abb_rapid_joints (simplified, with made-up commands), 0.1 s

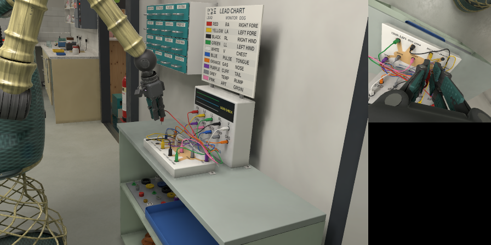R joints 167 2 -10 129 19 -24 -31, 604 -288 962, 28 8 -96, -9 99 6, 11. Torso joints 495. Base. Camera 55 -1498 1328, 47 84 -29, 88 -48 4
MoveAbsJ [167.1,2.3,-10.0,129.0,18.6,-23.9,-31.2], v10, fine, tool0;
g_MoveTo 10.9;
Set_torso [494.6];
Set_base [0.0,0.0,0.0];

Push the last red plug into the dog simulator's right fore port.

MoveAbsJ [167.2,2.8,-5.2,132.7,19.7,-13.6,-31.7], v200, fine, tool0;
g_MoveTo 0.2;
